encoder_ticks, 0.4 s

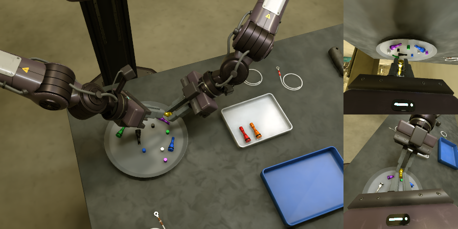R joints 98 38 -123 108 -17 16 -135, 442 33 99, -2 73 -68, 89 33 33, 9. L joints 70 59 -93 107 -38 20 47, 442 74 68, 0 -77 -64, 100 0 0, 15. Torso joints 726. Base. Camera 837 -70 824, -45 17 -88, 32 95 1
3167,2480,651,3280,1850,2226,516,9,2841,2722,996,3264,1618,2275,2582,15,726,0,0,2048

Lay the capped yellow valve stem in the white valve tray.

3134,2496,699,3279,1807,2222,781,0,2842,2723,997,3265,1617,2277,2583,0,724,0,0,2048
